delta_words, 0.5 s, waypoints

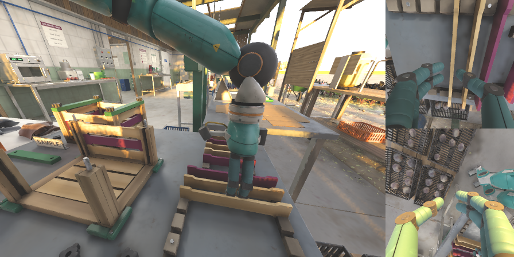R 362 67 -189, -1 100 1, -96 0 -29, 20, tips 0 -19 145, 12 18 146, -12 18 147. L 93 230 210, -2 99 -10, 20 11 97, 20, tips 0 19 146, 12 -18 147, -12 -18 147. Base. Head 46 24. Camera 316, 0 41 91, 100 0 0

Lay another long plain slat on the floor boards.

R right 0 open 1t500500500i500500500m500500500 L right 1 down 42 away 1 close 11t500495500i500505500m500506500
